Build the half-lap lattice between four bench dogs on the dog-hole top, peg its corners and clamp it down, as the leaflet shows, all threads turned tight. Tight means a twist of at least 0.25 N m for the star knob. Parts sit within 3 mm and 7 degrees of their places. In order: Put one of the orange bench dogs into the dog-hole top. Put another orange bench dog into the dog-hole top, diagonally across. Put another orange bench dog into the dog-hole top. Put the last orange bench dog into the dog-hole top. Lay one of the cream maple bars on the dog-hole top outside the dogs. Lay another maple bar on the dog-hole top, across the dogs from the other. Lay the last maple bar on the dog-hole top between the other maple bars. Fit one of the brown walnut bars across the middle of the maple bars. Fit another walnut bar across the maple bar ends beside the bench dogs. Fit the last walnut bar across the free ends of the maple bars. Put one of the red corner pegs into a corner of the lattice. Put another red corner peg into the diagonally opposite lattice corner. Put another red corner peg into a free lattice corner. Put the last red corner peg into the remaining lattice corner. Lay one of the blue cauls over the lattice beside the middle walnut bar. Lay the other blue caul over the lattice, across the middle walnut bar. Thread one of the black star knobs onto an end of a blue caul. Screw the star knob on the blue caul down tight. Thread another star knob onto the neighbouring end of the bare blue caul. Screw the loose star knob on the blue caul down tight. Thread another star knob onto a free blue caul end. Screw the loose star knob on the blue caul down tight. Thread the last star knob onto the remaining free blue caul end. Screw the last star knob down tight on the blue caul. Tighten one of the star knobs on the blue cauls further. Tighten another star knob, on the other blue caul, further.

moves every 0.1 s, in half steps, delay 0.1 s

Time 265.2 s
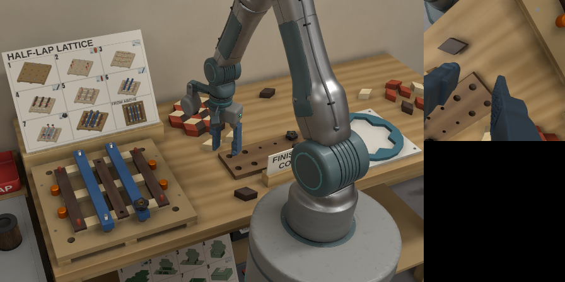C538 R510736552499600499412499547048e539590512

R605500587501442497500
R605500587501440498500
R605500588502440498500
R604502587502442498500
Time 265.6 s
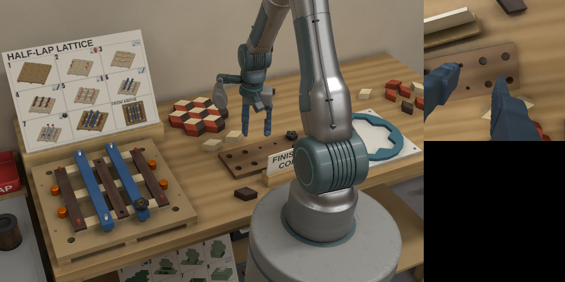C538 R534736573499600499400499499048e550593521

R604508587502444498500
R601522585502444498500
R596536579501446498500
R576554563501456496500
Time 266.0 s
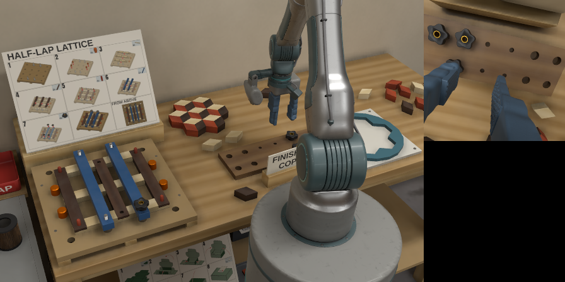C538 R556740592499600499409499458048e561599532

R552564543502470496500
R526556523503484499500
R509538508503494499500
R500518500
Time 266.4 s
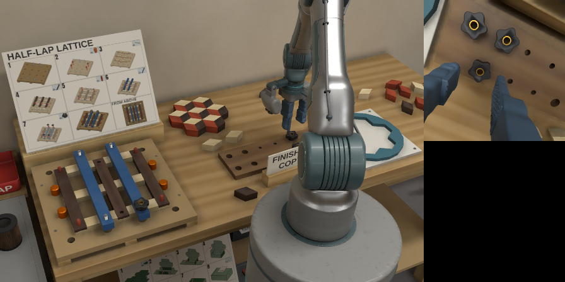C538 R566752600499600499419499441048e567609544

hold
hold
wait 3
R497498498
hold
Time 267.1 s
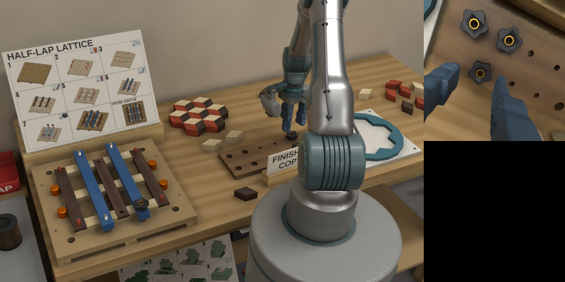C538 R566753600500600500419500441048e567611545

hold
hold
R500512497
R501526496
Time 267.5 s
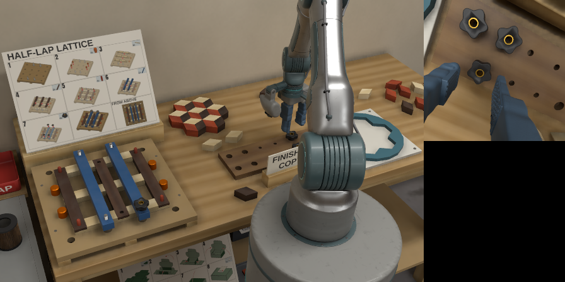C538 R566754600500600500419500441048e567611545

R502534497
R501532498
R503524500
R503514500
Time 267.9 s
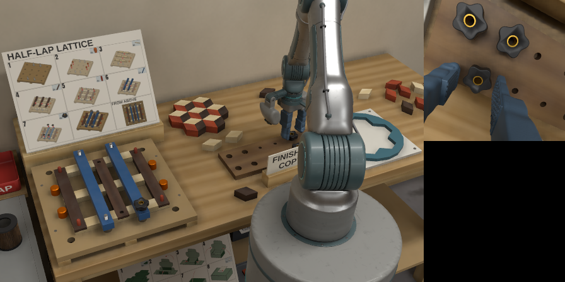C538 R566761600500600500419500441048e567616549

R503506500
hold
hold
R500496497500500500460
R500496497500500500460
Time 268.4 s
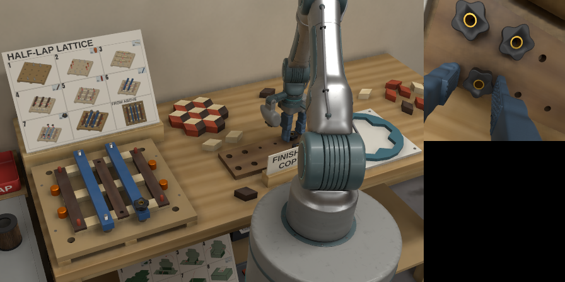C538 R567763601500600500419500441048e568617550

R500496497500500500460
R500498497501500498462
hold
R500498497500500500500
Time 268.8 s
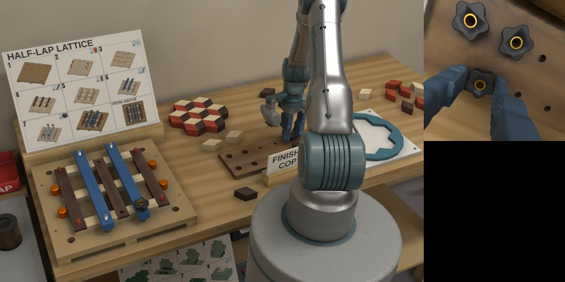C538 R567763601500600500419500441038e567617550

R500496497
hold
hold
hold
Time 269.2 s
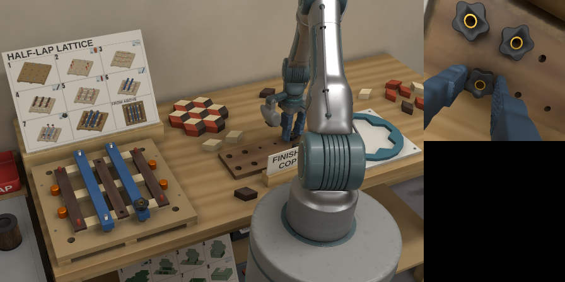C538 R567763601500600500419500441038e567617550

hold
R500486497
R498470496
R495444494500498500500
R488422489500492500500
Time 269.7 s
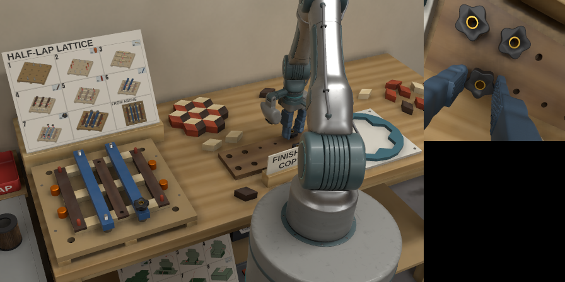C538 R567759601500600500419500441038e567615549

R466408472500474500500
R442408451500456500500
R419426432498440499500
R406450421499428499500
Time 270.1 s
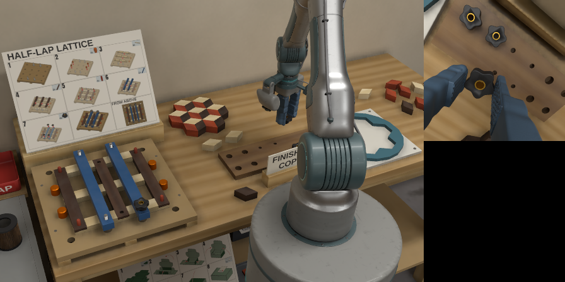C538 R558740593500600501435501424038e564602537

R399472418498422501500
R397486414498422501500
R397496414498420501500
R396498413498420502500
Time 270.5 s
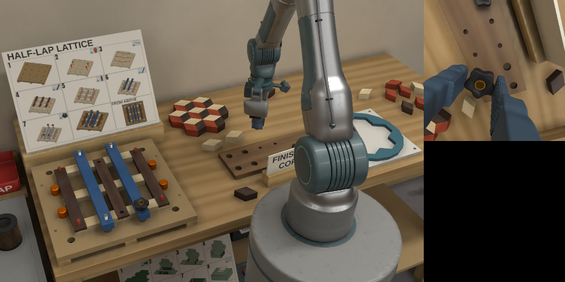C538 R537735576501600501487501401038e553593524

R396500413498420502500
R396500413498420502500
R396500412498420501500
R398498413499422502500
